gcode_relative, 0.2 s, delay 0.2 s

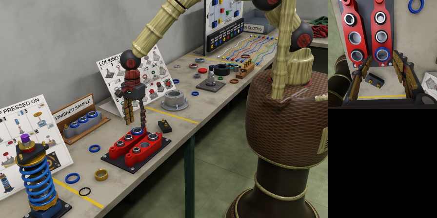R 384 588 99, 0 1 -100, 97 25 0, 61. Base. Camera -621 1229 799, 69 -54 -48, -64 -77 -5

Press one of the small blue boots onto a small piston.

G91 G1 X2.7 Y-6.5 Z28.9 A0.0 B0.0 C0.0 S54.5
